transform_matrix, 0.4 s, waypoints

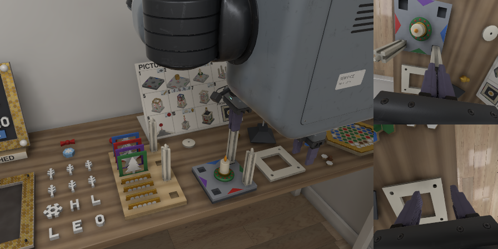R 240 -289 66, 0 0 -100, -100 1 0, 56. L 348 -71 175, 1 0 -100, 100 -2 1, 7. Base. Camera -377 420 749, 76 -34 -55, -40 -92 2
right matrix: -0.013 -1.000 0.001 0.240 -1.000 0.013 0.001 -0.289 -0.001 -0.001 -1.000 0.066; gripper: 0.056
left matrix: 0.016 1.000 0.005 0.348 1.000 -0.016 -0.002 -0.071 -0.002 0.005 -1.000 0.175; gripper: 0.007
base: 0.000 0.000 0.000

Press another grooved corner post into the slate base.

left matrix: 0.016 1.000 0.005 0.348 1.000 -0.016 -0.003 -0.072 -0.003 0.005 -1.000 0.158; gripper: 0.000
